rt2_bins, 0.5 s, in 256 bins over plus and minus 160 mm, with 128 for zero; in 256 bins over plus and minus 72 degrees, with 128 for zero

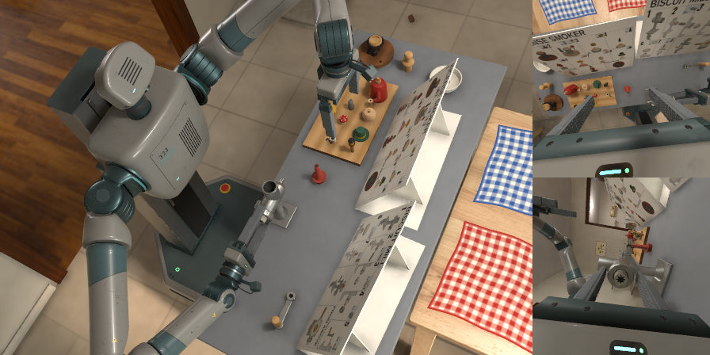R 388 -47 904, 0 100 0, 1 0 -100, 70. L 543 199 1169, 0 0 -100, 0 -100 0, 128. Base. Camera 925 -473 2275, -37 34 -86, 87 46 -19

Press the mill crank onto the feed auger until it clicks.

0 128 121 128 128 128 128 116 127 120 124 127 128 124 0 128 128 128
